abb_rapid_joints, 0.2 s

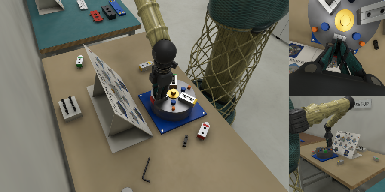R joints 103 10 55 89 107 61 -93, 748 93 132, -2 -2 -100, 29 96 -3, 14. Torso joints 803. Base. Camera 1217 495 832, -44 -47 -76, -74 68 1
MoveAbsJ [103.4,9.9,55.5,88.8,106.7,60.8,-93.0], vmax, fine, tool0;
g_MoveTo 13.8;
Set_torso [803.1];
Set_base [0.0,0.0,0.0];

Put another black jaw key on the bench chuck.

MoveAbsJ [103.5,10.9,55.4,90.2,105.4,58.6,-92.1], vmax, fine, tool0;
g_MoveTo 0.0;
